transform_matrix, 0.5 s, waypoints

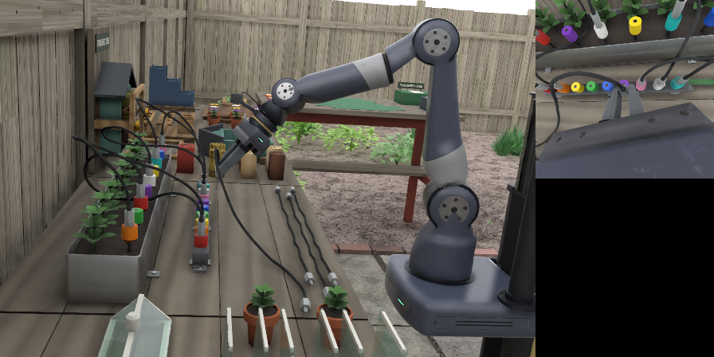R 585 -70 134, 65 9 -76, 21 -98 6, 15. Base. Camera 626 1259 472, -11 -96 -26, -99 9 7
matrix: 0.733 0.209 0.647 0.585 0.199 -0.976 0.090 -0.070 0.650 0.063 -0.757 0.134; gripper: 0.015
base: 0.000 0.000 0.000

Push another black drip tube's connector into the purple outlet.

matrix: 0.694 0.143 0.705 0.618 0.096 -0.990 0.106 -0.057 0.713 -0.006 -0.701 0.107; gripper: 0.000
